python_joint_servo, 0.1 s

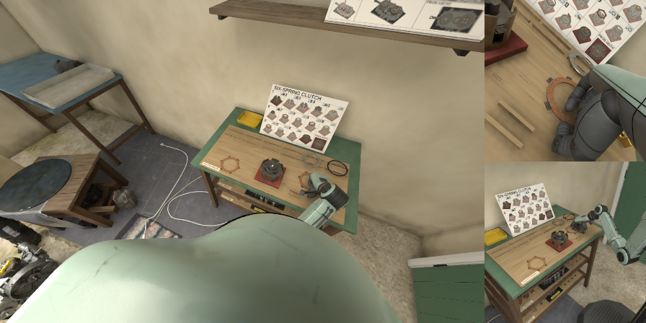R joints 25 5 111 21 -82 -31, 545 -135 10, 7 1 -100, 98 16 7, 10, tips 22 36 128, 24 77 131, 8 52 89, -13 48 79. Torso joints 611. Base. Camera 58 20 767, 53 25 -81, 43 -90 0
arm.servo_j([0.445, 0.080, 1.938, 0.373, -1.431, -0.550])
arm.gripper.move(0.010)
arm.move_thumb(0.022, 0.036, 0.128)
arm.move_index(0.024, 0.077, 0.131)
arm.move_middle(0.008, 0.052, 0.089)
arm.move_ring(-0.013, 0.048, 0.079)
torso.move(0.611)
base.move(0.000, 0.000, 0.000)

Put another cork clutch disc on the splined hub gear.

arm.servo_j([0.445, 0.078, 1.938, 0.374, -1.429, -0.551])
arm.gripper.move(0.008)
arm.move_thumb(0.022, 0.038, 0.129)
arm.move_index(0.024, 0.073, 0.131)
